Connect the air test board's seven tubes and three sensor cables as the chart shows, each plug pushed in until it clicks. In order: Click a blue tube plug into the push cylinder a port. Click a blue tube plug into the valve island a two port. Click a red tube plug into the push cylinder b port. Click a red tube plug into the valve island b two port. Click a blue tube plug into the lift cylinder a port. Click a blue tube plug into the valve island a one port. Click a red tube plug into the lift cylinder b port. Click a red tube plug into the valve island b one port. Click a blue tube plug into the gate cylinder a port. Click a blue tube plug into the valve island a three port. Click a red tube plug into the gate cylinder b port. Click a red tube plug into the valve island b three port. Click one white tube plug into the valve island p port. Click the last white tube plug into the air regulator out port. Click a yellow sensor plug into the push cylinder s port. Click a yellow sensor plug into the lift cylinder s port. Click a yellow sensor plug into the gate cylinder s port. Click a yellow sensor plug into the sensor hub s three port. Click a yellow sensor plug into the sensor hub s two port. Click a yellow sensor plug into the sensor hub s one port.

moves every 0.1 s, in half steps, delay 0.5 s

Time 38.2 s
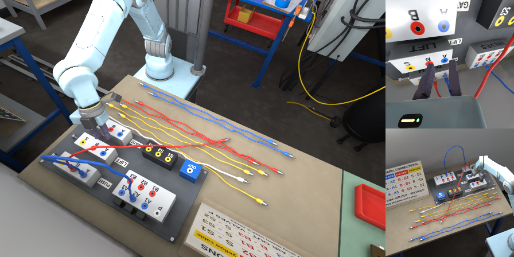C556 R437642332521593470594473481029e453567419

R578508512525520483500
R577508510525520483500
R578508512526520484503
R574508510526520484500
R577506510525520483500
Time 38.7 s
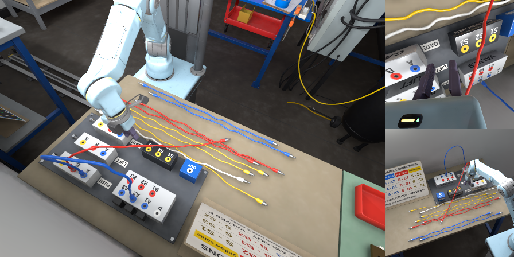C556 R460645335532594490582467452029e462570415

R577506510525520483500
R577506510525520483500
R577506510525520483500
R576506511526520484500
R577506510526522484500
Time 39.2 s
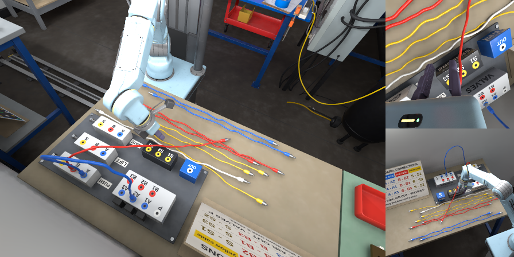C556 R482647338546589504564470430032e468573411

R579506509525522483500
R576506509525520483500
R575508507523518484500e531514491
R566510506520516487500e531514494
R557516508517514489500
